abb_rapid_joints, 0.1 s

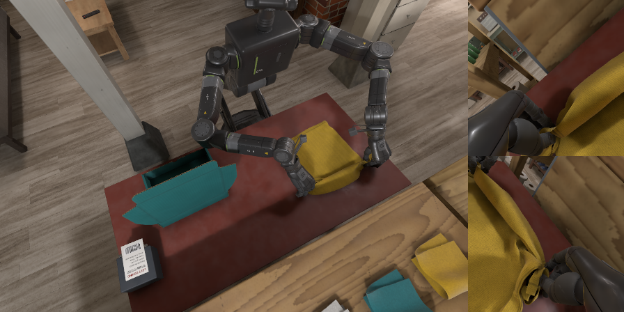R joints 84 36 -71 87 60 -65 28, 637 -140 24, 0 0 -100, 93 37 0, 0, tips 24 57 119, 21 72 125, 6 42 122, -12 55 122, -27 57 110. L joints 97 33 -90 78 61 -61 48, 677 160 24, 0 0 -100, -100 9 0, 0, tips 14 -37 125, 22 -50 126, 2 -49 127, -12 -47 122, -27 -49 110. Torso joints 178. Base. Camera 852 -498 932, -45 17 -88, 44 90 -5
T_ROB_R: MoveAbsJ [84.2,36.0,-71.3,86.6,60.1,-65.3,28.1], vmax, fine, tool0;
T_ROB_R: g_MoveTo 0.0;
T_ROB_R: Set_thumb [23.7,57.2,119.1];
T_ROB_R: Set_index [21.0,71.8,125.2];
T_ROB_R: Set_middle [6.0,41.8,122.3];
T_ROB_R: Set_ring [-12.5,55.4,122.0];
T_ROB_R: Set_little [-27.2,57.5,109.5];
T_ROB_L: MoveAbsJ [96.6,32.8,-90.0,77.9,61.1,-60.6,47.8], vmax, fine, tool0;
T_ROB_L: g_MoveTo 0.0;
T_ROB_L: Set_thumb [14.0,-36.7,125.1];
T_ROB_L: Set_index [21.9,-50.0,125.6];
T_ROB_L: Set_middle [1.5,-49.2,126.5];
T_ROB_L: Set_ring [-12.4,-47.2,121.9];
T_ROB_L: Set_little [-27.2,-49.0,109.5];
Set_torso [178.1];
Set_base [0.0,0.0,0.0];

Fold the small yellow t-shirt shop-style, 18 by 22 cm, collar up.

T_ROB_R: MoveAbsJ [84.2,36.0,-71.3,86.6,60.1,-65.4,28.1], vmax, fine, tool0;
T_ROB_R: Set_thumb [17.7,62.2,115.1];
T_ROB_R: Set_index [20.0,60.8,122.2];
T_ROB_R: Set_middle [4.0,46.8,123.3];
T_ROB_R: Set_ring [-12.5,60.4,122.0];
T_ROB_R: Set_little [-28.2,62.5,109.5];
T_ROB_L: Set_thumb [18.0,-62.7,114.1];
T_ROB_L: Set_index [19.9,-40.0,121.6];
T_ROB_L: Set_middle [3.6,-45.2,123.5];
T_ROB_L: Set_ring [-13.4,-55.2,122.9];
T_ROB_L: Set_little [-29.2,-55.0,110.5];
Set_base [0.0,0.1,0.0];
